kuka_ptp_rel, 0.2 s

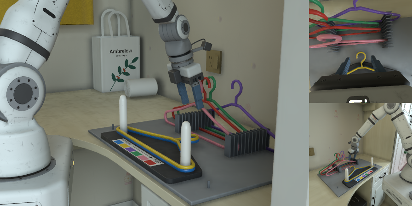R joints -37 26 111 -10 28 24, 510 318 143, 27 10 -96, 36 -93 0, 64. Torso joints 446. Base. Camera 225 -839 413, 14 96 -22, 99 -15 0

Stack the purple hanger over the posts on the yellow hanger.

PTP_REL {A1 0.17, A2 -3.69, A3 -4.24, A4 1.89, A5 7.71, A6 -2.41}
